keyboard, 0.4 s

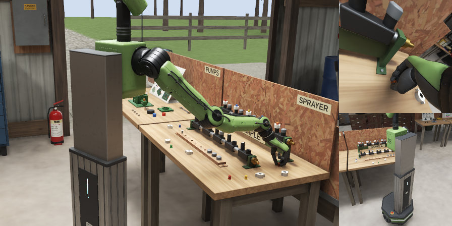R 544 727 1762, 0 100 0, 99 0 -12, 4, tips 15 37 124, 24 55 125, 7 58 126, -10 40 62. Base. Camera 743, 0 27 96, 100 -2 0

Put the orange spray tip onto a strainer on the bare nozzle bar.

> r14 e2 x4 thumb 0 -1 0 ring 0 1 -1
